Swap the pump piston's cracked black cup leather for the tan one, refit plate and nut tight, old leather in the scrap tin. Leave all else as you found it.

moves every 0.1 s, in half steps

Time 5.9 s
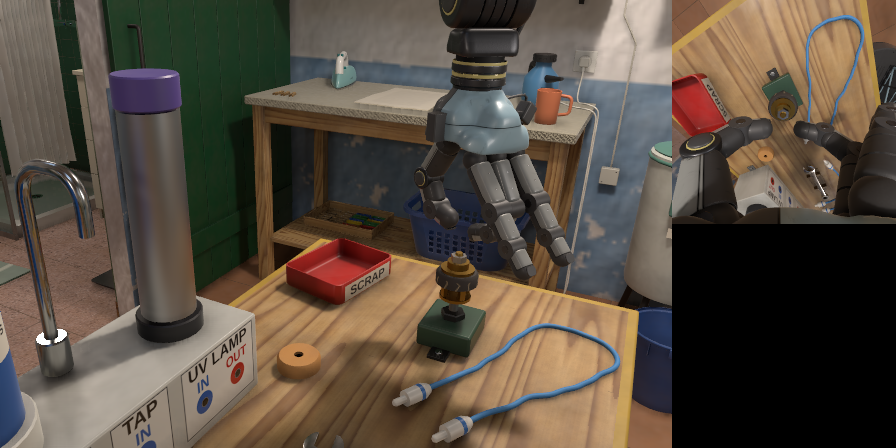C522 R543567415500600500552500415025t500474658i530621661m500522660r470621661e560426326

Rt500501499i500503497m500495498r500503497
Rt500500499i500504496m500499500r500504496
Rt500501500i500504496m500499500r500504496
R500500500t500502500i500503497m500502501r500503497
hold
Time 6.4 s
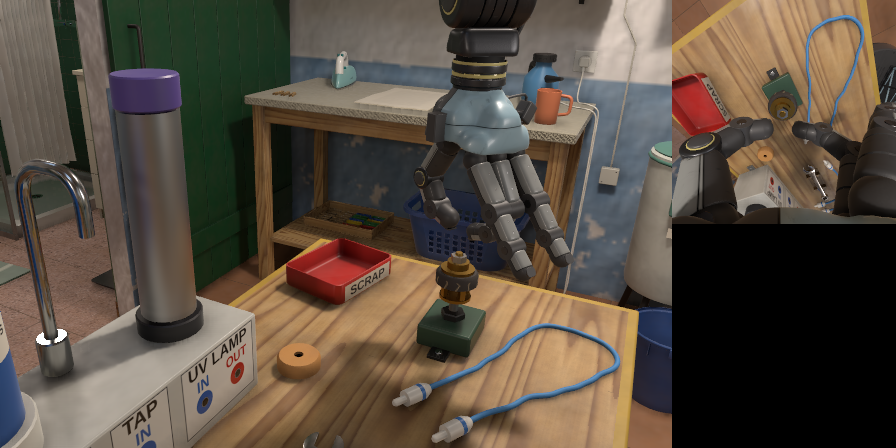C522 R543567414500600500553500415022t500475658i530619662m500521660r470619662e560426325

R501508503500498500500i500503497r500503497
R501520503500494500500t500501500i500503497r500503497
R501530503500494500500i500506494r500506494
R500534500
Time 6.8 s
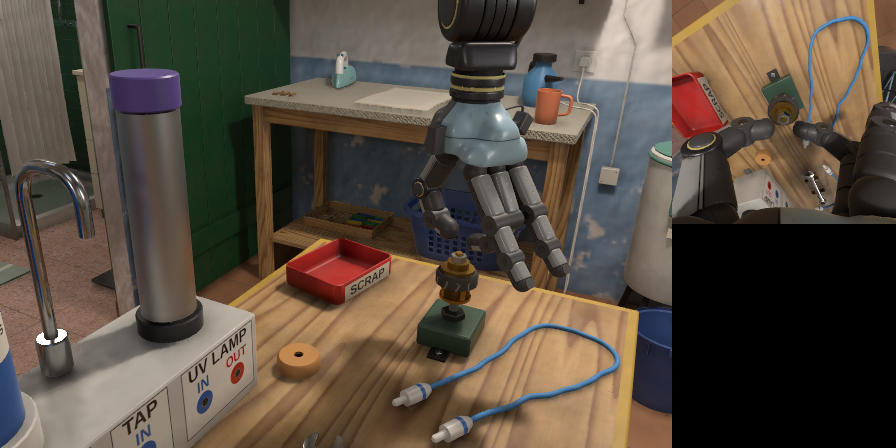C522 R543571415500600500555500417022t500476658i530618663m500521660r470618663e560427327

R500528500
R501522498
R500514500
hold
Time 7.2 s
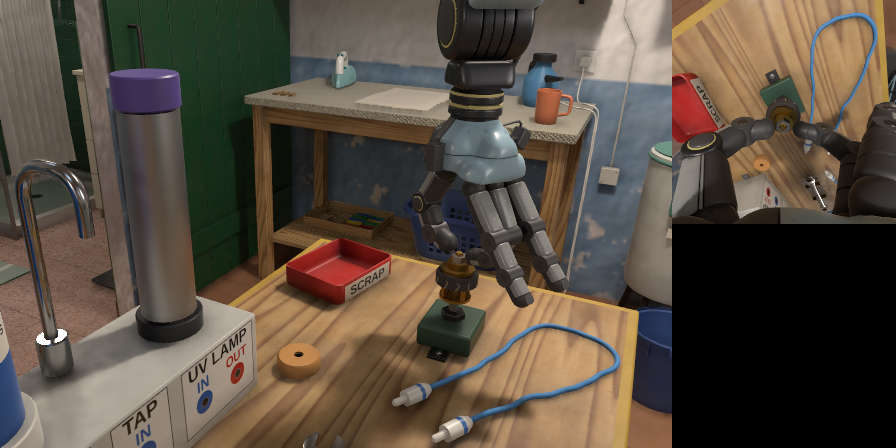C522 R543575415500600500555500417022t500476658i530619662m500521660r470619662e558429330

hold
hold
R500500500500498500500t500503500m500497500
Rt500505500m500495500
R500500500500496500500
